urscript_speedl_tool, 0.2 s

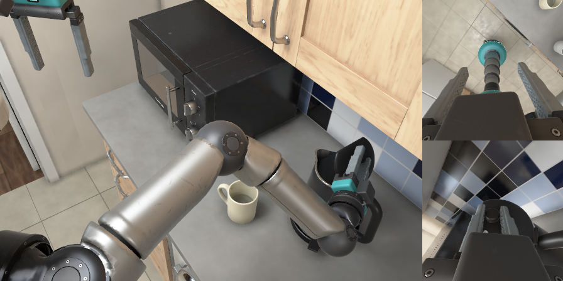R 323 661 588, 45 6 89, 51 80 -32, 23. L -252 408 572, 0 100 0, 98 0 -20, 80. Camera 1861, 0 72 69, 100 1 0

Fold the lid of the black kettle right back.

speedl(in_tool([0.039, 0.015, -0.027, 0.25, 0.20, 0.58]), a=5) # right
rq_move(189) # right
speedl(in_tool([0.000, 0.000, 0.000, 0.00, 0.00, 0.00]), a=5) # left
rq_move(0) # left
